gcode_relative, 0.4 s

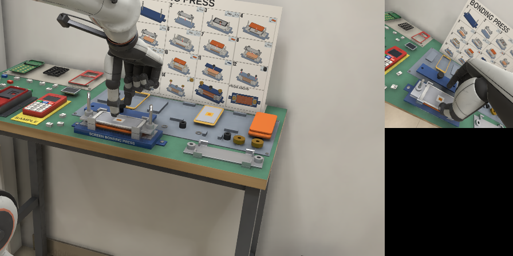R 558 -12 80, 0 7 -100, 100 1 0, 29, tips 21 32 177, 22 101 178, 9 62 105, -14 57 94, -30 55 85. Base. Camera -388 -464 523, 87 25 -43, 32 -94 9

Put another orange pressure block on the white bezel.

G91 G1 X27.2 Y-42.6 Z37.7 A-0.5 B0.3 C-13.4 S28.9
